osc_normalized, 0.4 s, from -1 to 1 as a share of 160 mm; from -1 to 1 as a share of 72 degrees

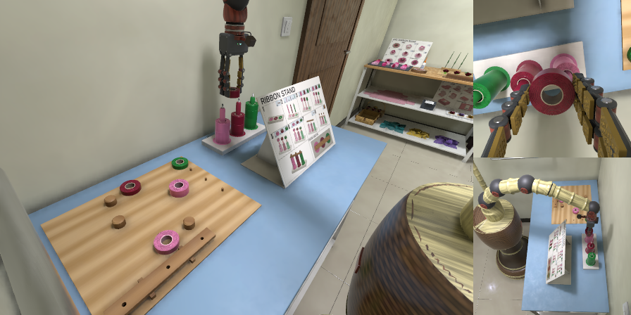R 753 -261 1015, -1 1 -100, 25 97 1, 56. Base. Camera 288 416 1262, 44 -70 -55, -83 -56 5

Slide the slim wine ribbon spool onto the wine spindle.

[0.061, -0.354, -0.059, 0.002, 0.000, 0.000, 0.30, 0.000, 0.000, 0.000]
